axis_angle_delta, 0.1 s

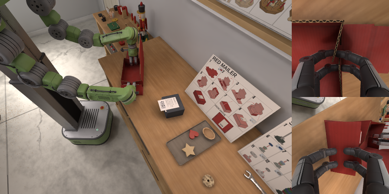R 562 -88 34, -1 68 -74, -1 74 68, 13, tips 18 -15 130, 18 15 130, -18 15 130, -18 -14 130. L 556 200 28, 1 -1 -100, 2 100 -1, 0, tips 19 -6 131, 18 -20 138, -18 -8 130, -18 8 128. Base. Camera 699 -711 870, -4 56 -82, 100 3 -4

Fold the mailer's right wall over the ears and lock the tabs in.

right position: 0.2 -2.6 0.9; rotation: -1.00 0.07 0.00 4.9; gripper: 2.7; thumb: 0.0 -0.5 0.0; index: 0.0 1.0 0.0; middle: 0.0 0.9 0.0; ring: 0.0 -0.5 0.0
left position: -0.4 -0.3 -1.9; rotation: 0.36 0.91 -0.19 1.1; thumb: 0.0 -1.3 -1.2; index: 0.0 2.3 -0.8; middle: 0.0 2.5 -1.8; ring: 0.0 -2.4 -1.6
base: 0.0 0.0 0.0
